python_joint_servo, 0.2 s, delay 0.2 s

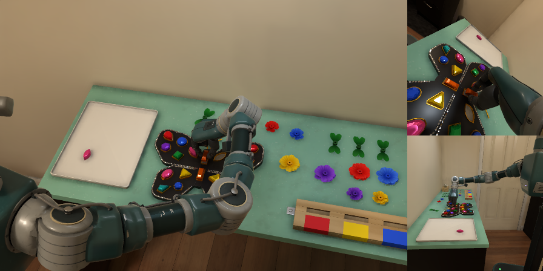R joints 64 40 -69 62 110 -79 -88, 585 -178 817, 0 4 -100, -18 98 4, 3, tips 15 33 124, 16 57 126, 7 45 63, -10 42 56, -22 42 51. Torso joints 667. Base. Camera -218 -618 1967, 57 31 -76, 44 -90 -4
arm.servo_j([1.110, 0.695, -1.197, 1.074, 1.919, -1.378, -1.530])
arm.gripper.move(0.003)
arm.move_thumb(0.015, 0.033, 0.124)
arm.move_index(0.016, 0.057, 0.126)
arm.move_middle(0.007, 0.045, 0.063)
arm.move_ring(-0.010, 0.042, 0.056)
arm.move_little(-0.022, 0.042, 0.051)
torso.move(0.667)
base.move(0.000, 0.000, 0.000)

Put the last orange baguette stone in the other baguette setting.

arm.servo_j([1.125, 0.698, -1.238, 1.071, 1.943, -1.359, -1.539])
arm.gripper.move(0.000)
arm.move_thumb(0.018, 0.045, 0.121)
arm.move_index(0.018, 0.046, 0.122)
arm.move_ring(-0.011, 0.042, 0.056)
arm.move_little(-0.022, 0.042, 0.050)
